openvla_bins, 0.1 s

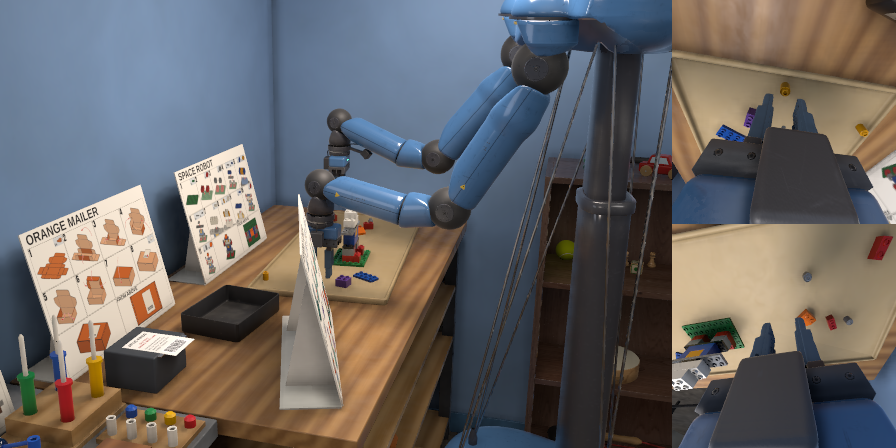R 10 -92 2298, 0 96 28, 18 -28 94, 30. L -38 119 1873, 0 96 28, -97 -7 24, 30. Base. Camera 706, 0 -96 -28

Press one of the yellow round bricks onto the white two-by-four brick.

128 128 128 128 128 128 82 128 132 129 128 125 127 80 128 128 128
